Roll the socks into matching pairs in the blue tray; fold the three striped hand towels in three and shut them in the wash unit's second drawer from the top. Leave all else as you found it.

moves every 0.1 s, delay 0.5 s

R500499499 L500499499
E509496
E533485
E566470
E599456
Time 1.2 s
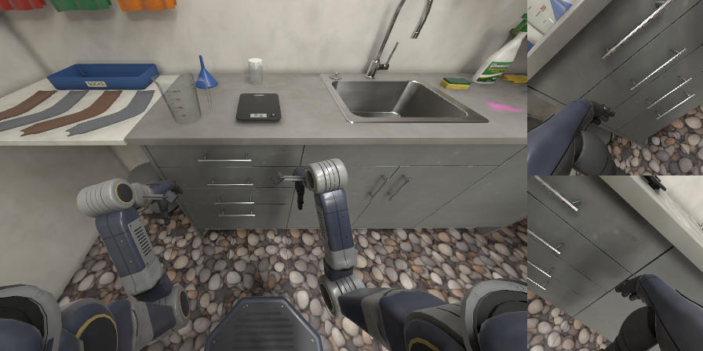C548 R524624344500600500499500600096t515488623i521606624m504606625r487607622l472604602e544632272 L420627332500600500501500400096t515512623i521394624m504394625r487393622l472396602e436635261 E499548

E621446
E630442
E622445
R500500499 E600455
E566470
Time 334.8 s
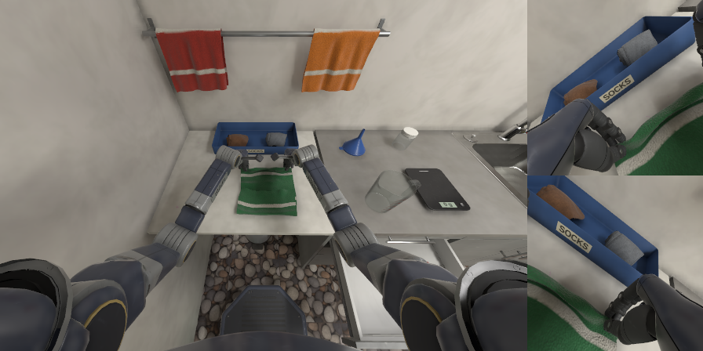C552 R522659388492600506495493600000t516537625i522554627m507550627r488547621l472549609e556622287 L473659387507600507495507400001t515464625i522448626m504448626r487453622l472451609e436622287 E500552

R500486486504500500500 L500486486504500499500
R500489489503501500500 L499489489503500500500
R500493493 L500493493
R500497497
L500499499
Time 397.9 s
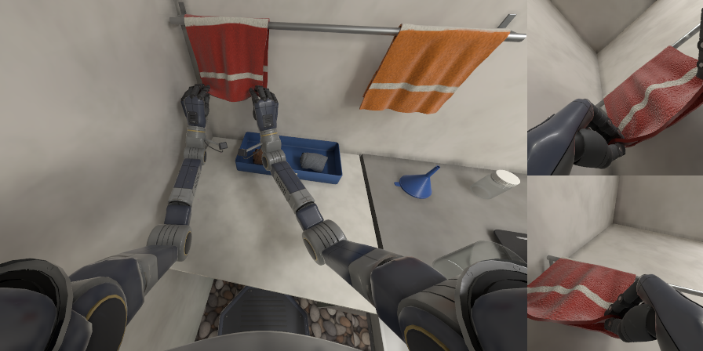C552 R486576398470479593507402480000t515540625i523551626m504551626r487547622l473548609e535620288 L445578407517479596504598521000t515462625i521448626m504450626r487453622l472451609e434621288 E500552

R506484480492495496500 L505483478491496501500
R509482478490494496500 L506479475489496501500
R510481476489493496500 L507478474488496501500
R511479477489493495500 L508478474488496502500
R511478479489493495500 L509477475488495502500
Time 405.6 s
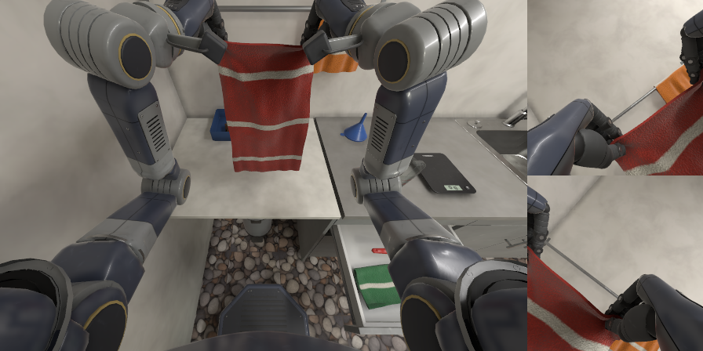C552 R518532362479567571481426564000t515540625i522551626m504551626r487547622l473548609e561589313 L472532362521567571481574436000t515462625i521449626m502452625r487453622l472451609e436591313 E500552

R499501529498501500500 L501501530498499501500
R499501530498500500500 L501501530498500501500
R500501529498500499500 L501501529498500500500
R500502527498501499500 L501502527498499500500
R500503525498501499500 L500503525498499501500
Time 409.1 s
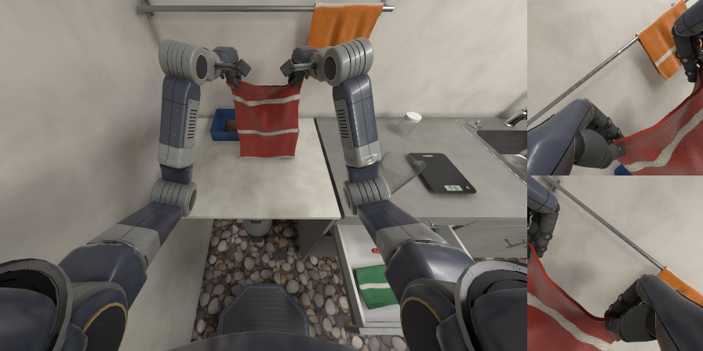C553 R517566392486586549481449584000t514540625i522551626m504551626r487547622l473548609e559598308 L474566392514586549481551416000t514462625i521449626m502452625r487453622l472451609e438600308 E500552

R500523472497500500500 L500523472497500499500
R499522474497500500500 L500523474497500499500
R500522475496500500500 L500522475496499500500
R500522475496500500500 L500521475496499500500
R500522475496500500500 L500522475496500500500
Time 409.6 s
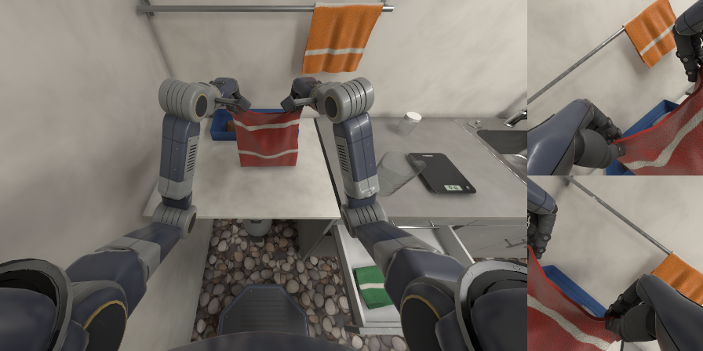C552 R518579376485588545482452586000t514540625i522551626m504551626r487547622l473548609e560611299 L474579376514588545482547414000t514462625i521449626m502452625r487453622l472451609e436612298 E500552

R500522475496500500500 L500522475496500500500
R500522476496500500500 L500522475496500500500
R500522476496500500500 L500522476496500500500
R500522475496500500500 L500522476496500500500
R500521475496500500500 L500521475496501500500
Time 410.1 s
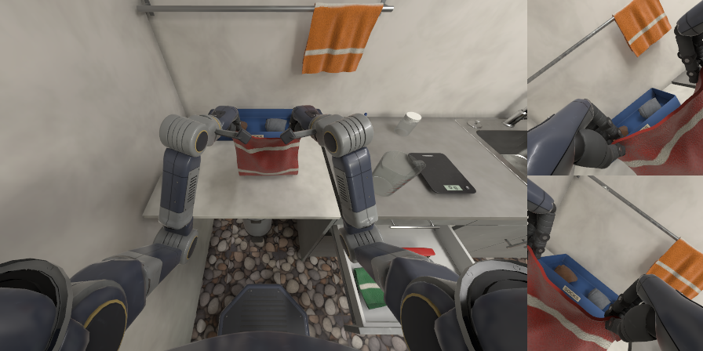C552 R517592362485590540482457589000t514540625i522551626m504551626r487547622l473548609e559621287 L474592362515590540483543411000t514462625i521450626m502452625r487453622l472451609e437623286 E500552

R500521476496500500500 L500521475496500500500
R500520477496500500500 L500520478496500500500
R500518480497500500500 L500518480497500500500
R500514484497500500500 L500513484498500500500
R500509489 L500509489498500500500
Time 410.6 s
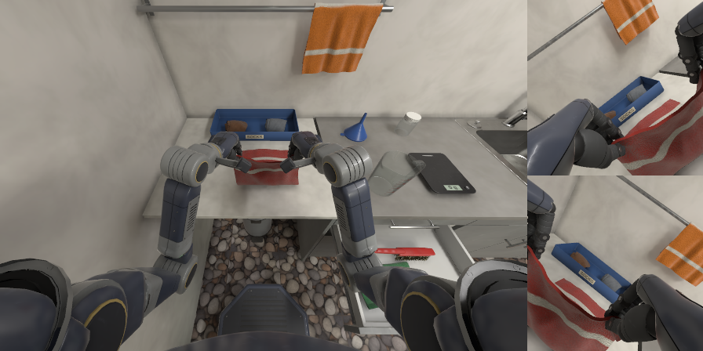C552 R518605348485593533483464592000t514540625i522551626m504551626r487547622l473548609e556631269 L474606348515593533483536408000t514462625i521450626m502452625r487453622l472451609e438632268 E500552

R500504494 L500505494
hold
R500500499
hold
hold
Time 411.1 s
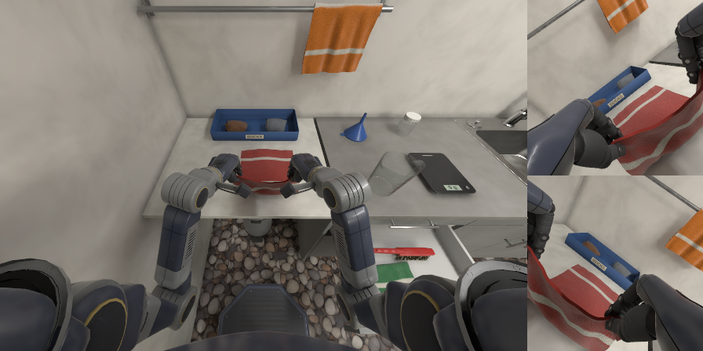C552 R518615338485595528483470594000t514540625i522551626m504551626r487547622l473548609e553635256 L474615338516595529483531406000t514462625i521450626m502452625r487453622l472451609e439635256 E500552

hold
hold
hold
hold
R501503504497500500500 L501503504497500500500
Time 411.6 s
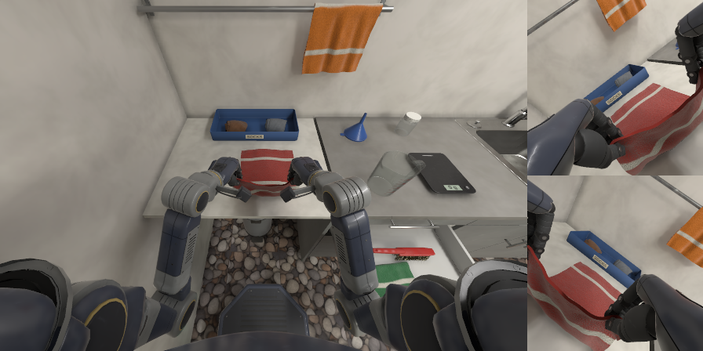C552 R518616336485595527483470594000t514540625i522551626m504551626r487547622l473548609e553635254 L474616337516595527483530406000t514462625i521450625m502452625r487453622l472451609e439635254 E500552

R502507509494500500500 L502507509494500500500
R503511515491500499500 L503510514491500501500
R504513518489500499500e511492529 L503513517489500501500
R504515519487499499500 L504515519487501501500
R504516519486499499500 L503516520486501502500
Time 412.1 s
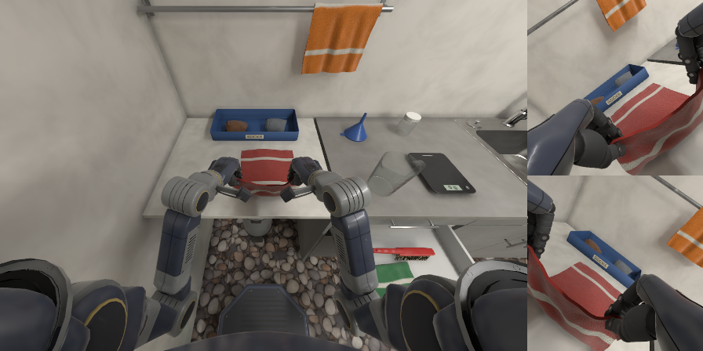C552 R518616337485595527483471594000t514540625i522551626m504551626r487547622l473548609e553635254 L474616337516595527483529406000t514462625i521450625m502452625r487453622l472451609e439635254 E500552

R503516519486500499500 L502516519486500502500
R502516519486500499500 L501516518487500501500
R500516517489500499500 L501516517489501500500
R500516516491500499500 L500516516491501500500
R500516516492499500500 L500516516492500500500
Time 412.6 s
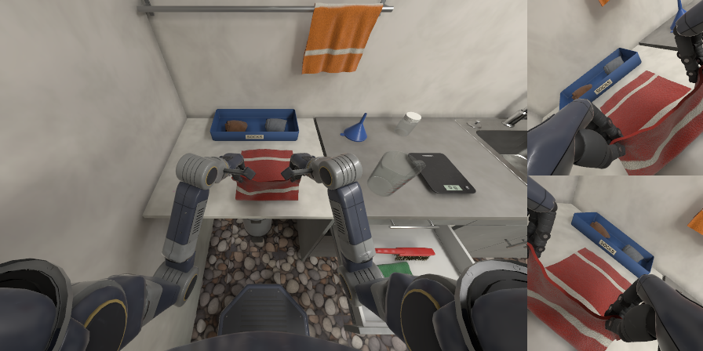C552 R520624345486599507481491598000t514540625i522551626m504551626r487547622l473548609e557632267 L476624345514599507482509402000t514462625i521450625m502452625r487453622l472451609e438632267 E500552

R500516515492499500500 L500516515492500500500
R500516514492499500500 L500516514492500500500
R500515513493500500500 L500516513492501500500
R500515511494500500500 L499515511494501500500
R500514508496499500500 L499514508496500500500
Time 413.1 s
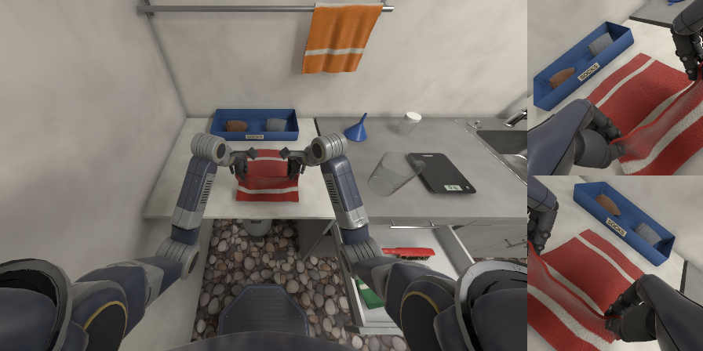C552 R520633354488598484481514597000t514540625i522551626m504551626r487547622l473548609e559626280 L476633354512598484481487403000t514462625i521450625m502452625r487453622l472451609e438627280 E500552

R500512506497499499500 L500512505497500501500
R499510504498500499500 L500510504498500501500
R499508502499500500500 L500508503
R500505501499500500500 L500505502499500500500
R500502500 L500502500
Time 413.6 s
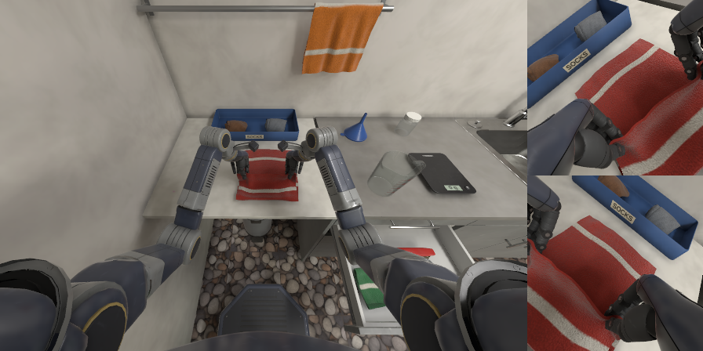C552 R520642361488595470480527594000t514540625i522551626m504551626r487547622l473548609e558621287 L476642361512595470480473406000t514462625i521450625m502452625r487453622l472451609e439622287 E500552

hold
hold
hold
hold
hold
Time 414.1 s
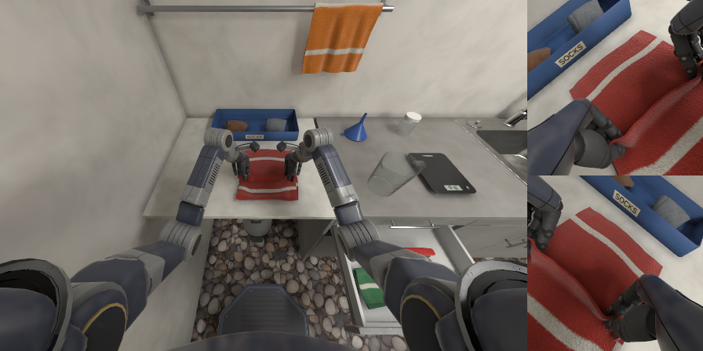C552 R520647363489594466480531593000t514540625i522551626m504551626r487547622l473548609e558620289 L476647364511593466480469407000t514462625i521450625m502452625r487453622l472451609e439621289 E500552

hold
L499499500
hold
L500499499
hold
Rt504530486i497484493m501494496r500502500l499503500 Lt505470486i498515493m502504497r500498500l500498500
R500500500t502511495i499499499m500505499r500507500l496511501 L500499500t503488494i500499499m501493500r500493500l498491501
Rt500489499i499515500m500513500r499522501l498520501 Lt501510499i499484501m500480502r498475502l499479501
Rt499480499i498522500m500516500r500522501l500520500 Lt501518500i500480501m501479501r499476500l500478500
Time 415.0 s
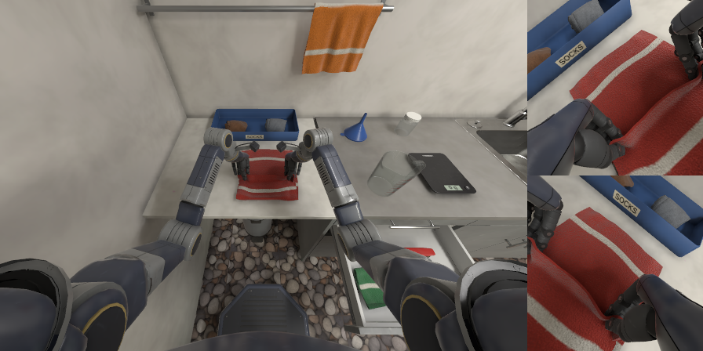C552 R520647363489594466480531593000t514540625i522551626m504551626r487547622l473548609e558620289 L476647364511594467480469407000t514462625i521450625m502452625r487453622l472451609e439621289 E500552

R500499499t501476500i498519499m500513500r501515500 Lt501522501i498483500m501484500r501483500l502486499
Rt500487500m500511500r501509499l501508499 Lt500512500i499488499m501491499r502493498l502493499
Rt500496500l501505499 Li499495499l501496499
Rt500501500 Lr500498499
Rm500501500 Lt500499500
Lm500499501r500500501
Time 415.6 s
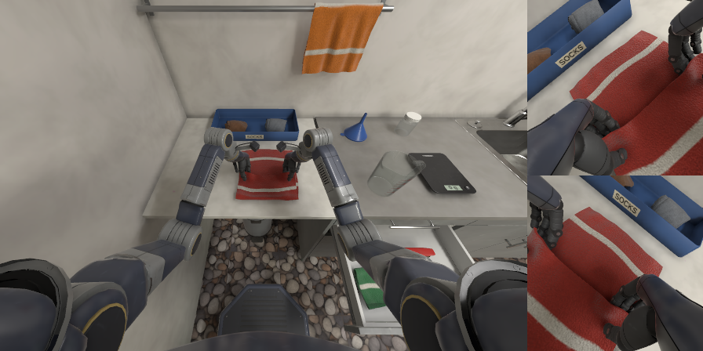C552 R520647364489594466480531593030t515524624i522570626m504567625r487569622l471571610e558620289 L476646364511594467480469407030t515476625i522431626m504431625r487428622l472428610e439621289 E500552

hold
R500499500r500501500
L500499500
R500498500 L500499501
R500498501 L500498501
R500497501 L500497501
R500497501 L500497501
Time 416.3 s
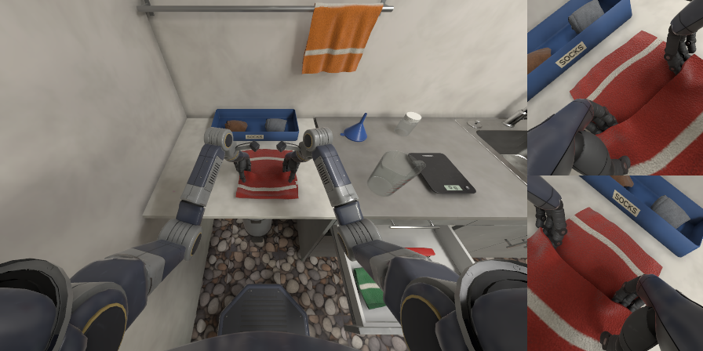C552 R520647364489594466480531593038t515520624i521574625m504573625r488574622l472576609e558620289 L476646364511594467480469407038t515479624i521427625m504427625r488426622l472424609e439621290 E500552

R500497502r500499500 L500497501
R499497503 L500497502
R499496503 L500497503
R500497503 L499497504
R500497505 L499497505
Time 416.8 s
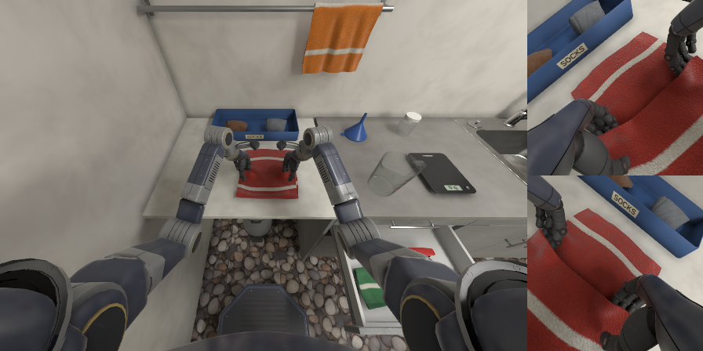C552 R520646365489594466480531593038t515520624i521574625m504573625r487574621l472576609e558619290 L476646365511594467480469407038t515479624i521427625m504426626r488426622l472424609e440620290 E500552

R500497506 L500497506
R500497507 L501497507
R500498505 L500497506
R500498502
hold
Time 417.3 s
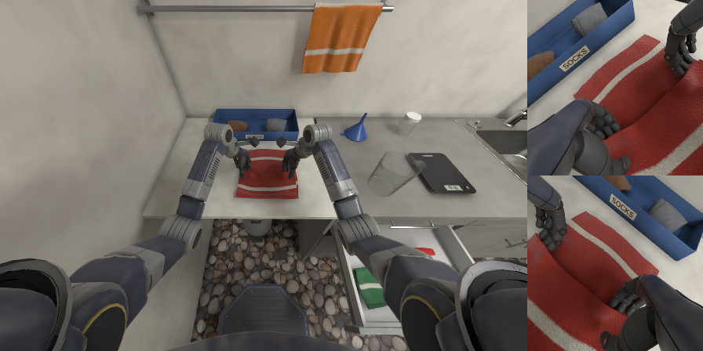C552 R520644367489594466480531593038t515520624i521574625m504573625r488573621l472576609e558617293 L476644368511594466480469407038t515479624i521427625m504426626r488426622l472424609e440618293 E500552

hold
hold
R501497504501501500500 L499497503501500500500
R502493509503501499500 L499494509503499501500
R503490514505502499500 L499490514505498501500
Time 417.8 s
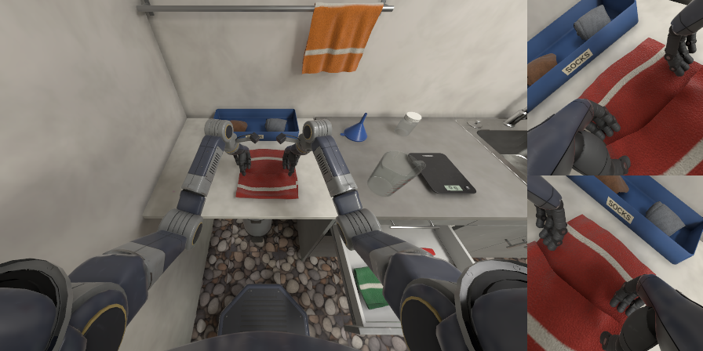C553 R520644370489594466479531593038t515520624i521574625m504573625r488573621l472576609e557616294 L476644370511594466480469407038t515479624i521427625m504426626r488426622l472424609e440616295 E500552

R503490517506503499500 L498490517506497501500
R503490519507503499500 L498490519507497501500
R503492520508503499500 L498491521508497501500e498492508
R503495521508504498500 L498495521508496502500
R501498521507503498500 L498498521508496502500
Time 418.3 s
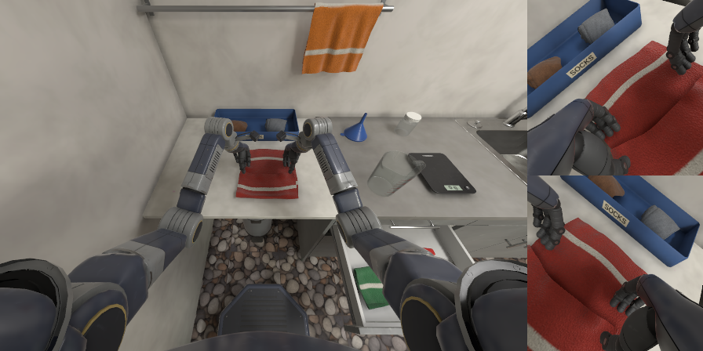C552 R521641374489595470481527594038t515520624i521574625m504573625r488573621l472576609e557614296 L476641374511595470482473406038t515479624i521427625m504426626r488426622l472424609e440615296 E500552

R500500520507503499500 L500501520507497501500
R501502520508503499500 L500502520507498501500
R501505520508503499500 L499504520508498501500
R500506519507502499500 L499507519508497501500
R500508517507502499500 L499508517507497501500
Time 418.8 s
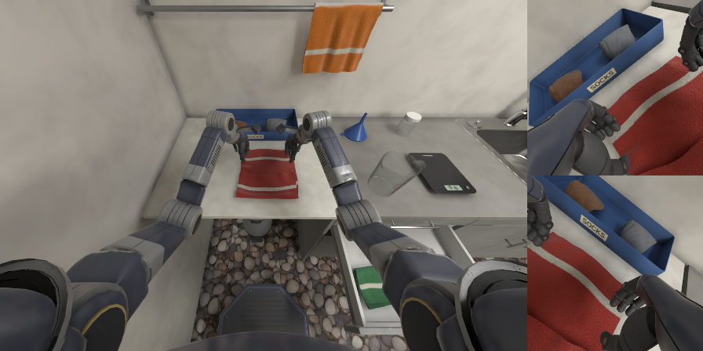C552 R522638385490598483488516598038t515520624i521574625m504573625r488573621l472576609e557611299 L475638385510598483488484402038t515479624i521427625m504426626r488426622l472424609e440611300 E500552

R500509516507502499500 L500509515506498501500
R500508512505502499500 L500508512505498501500
R500505508503501499500 L500506508504499501500
R500503503502501499500
hold
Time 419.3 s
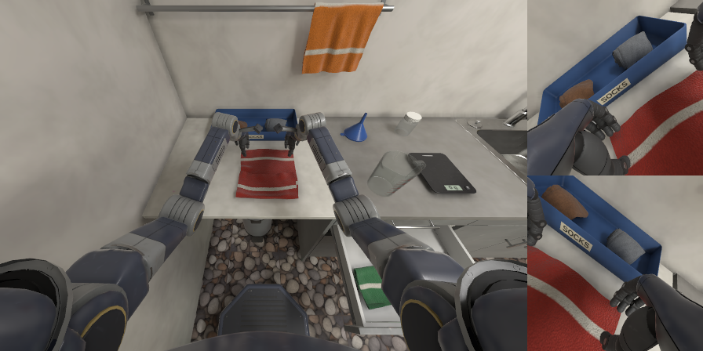C552 R523641397492600496492504600038t515520624i521574625m504573625r488573621l472576609e555609301 L474641397508600496493497400038t515479624i521427625m504426626r488426622l472424609e441609301 E500552

hold
hold
R500503500 L500503500
R500506501 L500507500
R500507500 L500507500
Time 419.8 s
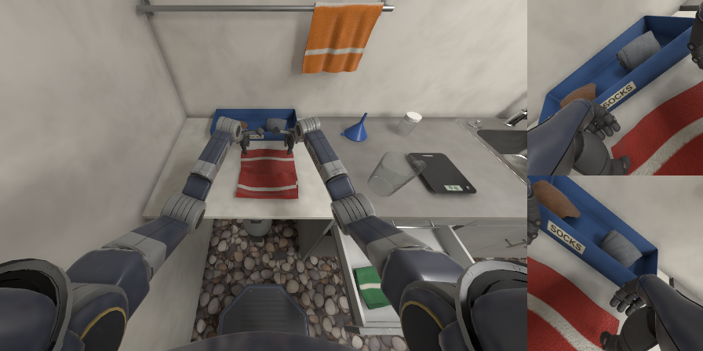C553 R523645403493600502495497600038t515520624i521574625m504573625r488573621l472576609e553608302 L474644403507600503495503400038t515479624i521427625m504426626r488426622l472424609e443608302 E500552

R500506499 L499507499
R500506499 L500505498
R500504499 L500504498
hold
hold
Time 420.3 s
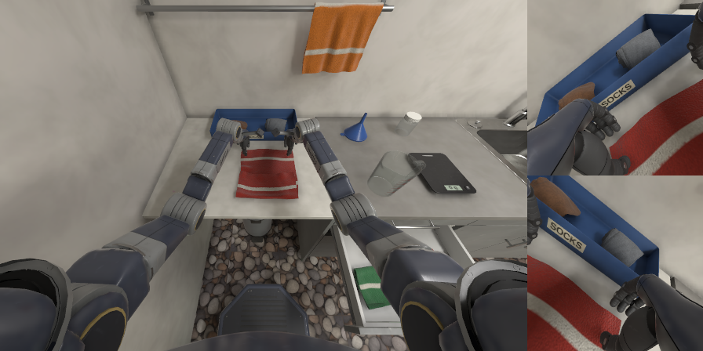C553 R523646403493600503495497600038t515520624i521574625m504573625r488573621l472576609e553608302 L474646403507600503495503400038t515479624i521427625m504426626r488426622l472424609e443608302 E500552

Lt500501500
R500500499
R500500498t500503500i500496500m500496500r500496500l501495500 Lt500497500i500504500m500505499r500505500l500505500
R500500496t500504500r500495500l501494500 L500500496t500496500m500506499r500506500l500506500
R500500494i500496500m500495500r500495500l500494500e505501498 L500500494i500505500r500506500
R500500494t500504500i500496500m500495500r500495500l500495500 L499500494t500496500i500505500m500504500r500506500l500505500
